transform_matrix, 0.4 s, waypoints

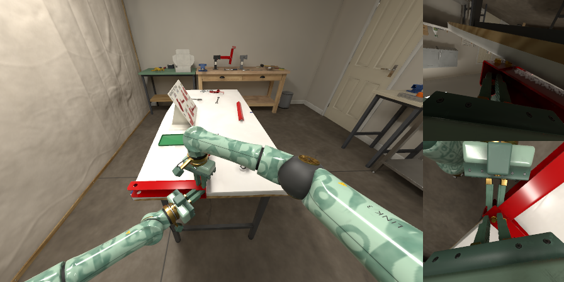R 535 41 78, -2 -4 -100, 49 87 -4, 17. L 532 44 43, 69 -72 2, 72 69 -4, 10. Base. Head 0 35. Camera 178 0 532, 82 0 -57, 0 -100 0
right matrix: -0.869 0.494 -0.023 0.535 0.495 0.868 -0.039 0.041 0.001 -0.045 -0.999 0.078; gripper: 0.017
left matrix: -0.016 0.724 0.690 0.532 -0.038 0.689 -0.724 0.044 -0.999 -0.038 0.017 0.043; gripper: 0.010
base: 0.000 0.000 0.000
head: 0.001 0.612

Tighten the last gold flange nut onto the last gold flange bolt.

right matrix: -1.000 0.005 -0.023 0.533 0.006 0.999 -0.042 0.039 0.023 -0.042 -0.999 0.078
left matrix: -0.014 0.724 0.690 0.531 -0.039 0.689 -0.724 0.044 -0.999 -0.037 0.018 0.043; gripper: 0.000
